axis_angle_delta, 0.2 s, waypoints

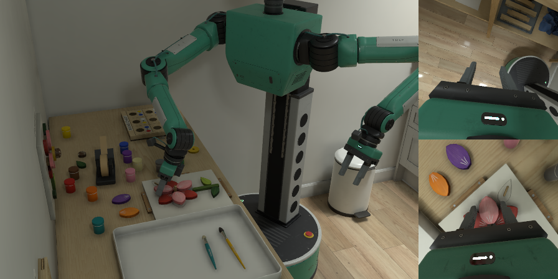R 672 9 41, 18 -29 -94, -86 -51 -1, 56. L 296 513 123, 39 -14 -91, -34 -94 0, 56. Base. Camera 1549 1015 936, -66 -59 -47, -67 74 1

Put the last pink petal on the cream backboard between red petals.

right position: -0.8 1.3 1.6; rotation: -0.11 0.12 0.99 0.5; gripper: 6.8
left position: 0.0 0.0 0.0
base: 0.0 0.0 0.0
